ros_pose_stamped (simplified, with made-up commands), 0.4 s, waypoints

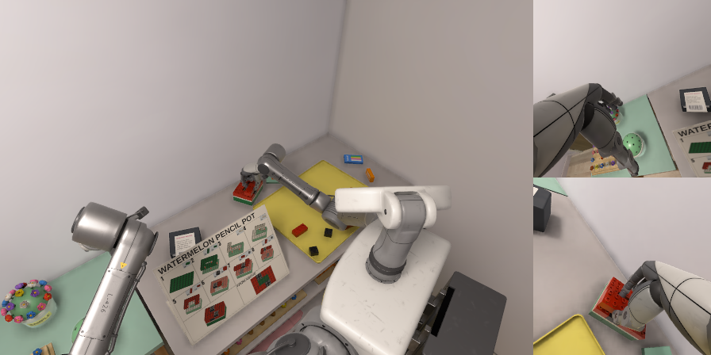R 727 -357 885, 0 0 -100, 96 27 0, 14, tips 15 31 134, 18 72 135, 7 49 68, -11 47 60. L 606 296 1238, 0 0 -100, -100 0 0, 104, tips 9 10 133, 25 -112 135, 6 -113 135, -11 -113 131. Base. Camera 17 417 1913, 46 -57 -68, -79 -62 -1
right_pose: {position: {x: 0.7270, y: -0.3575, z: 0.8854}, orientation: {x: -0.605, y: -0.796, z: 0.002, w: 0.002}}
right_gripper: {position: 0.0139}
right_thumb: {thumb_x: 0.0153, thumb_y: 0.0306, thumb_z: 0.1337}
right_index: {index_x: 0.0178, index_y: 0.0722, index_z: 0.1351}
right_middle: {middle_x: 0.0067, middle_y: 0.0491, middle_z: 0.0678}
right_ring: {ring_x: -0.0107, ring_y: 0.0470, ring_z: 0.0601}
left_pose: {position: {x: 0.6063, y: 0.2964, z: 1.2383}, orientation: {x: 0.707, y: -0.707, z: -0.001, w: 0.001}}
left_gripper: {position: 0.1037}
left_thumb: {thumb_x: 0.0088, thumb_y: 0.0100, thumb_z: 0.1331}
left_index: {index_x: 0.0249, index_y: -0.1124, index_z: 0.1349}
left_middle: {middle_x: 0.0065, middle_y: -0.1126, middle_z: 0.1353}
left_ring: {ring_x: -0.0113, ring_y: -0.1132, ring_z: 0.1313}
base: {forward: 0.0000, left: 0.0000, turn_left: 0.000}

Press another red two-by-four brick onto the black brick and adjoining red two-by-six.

right_pose: {position: {x: 0.7249, y: -0.3607, z: 0.8805}, orientation: {x: -0.617, y: -0.787, z: -0.010, w: 0.000}}
right_gripper: {position: 0.0001}
right_thumb: {thumb_x: 0.0153, thumb_y: 0.0532, thumb_z: 0.1266}
right_index: {index_x: 0.0199, index_y: 0.0494, index_z: 0.1275}
right_middle: {middle_x: 0.0067, middle_y: 0.0492, middle_z: 0.0679}
right_ring: {ring_x: -0.0107, ring_y: 0.0463, ring_z: 0.0604}
left_pose: {position: {x: 0.6063, y: 0.2965, z: 1.2383}, orientation: {x: 0.707, y: -0.707, z: 0.000, w: 0.001}}
base: {forward: 0.0001, left: -0.0001, turn_left: 0.000}
